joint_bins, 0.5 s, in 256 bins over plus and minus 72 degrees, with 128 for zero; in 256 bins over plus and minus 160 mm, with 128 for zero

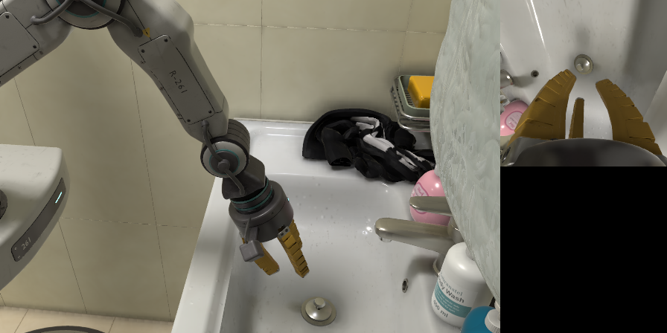R joints -5 50 105 1 -97, 581 48 817, 40 4 -91, -89 -20 -40, 39. Torso joints 477. Camera 580 -513 1410, -9 81 -58, 99 11 0

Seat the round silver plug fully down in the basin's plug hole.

128 116 153 100 128 97 128
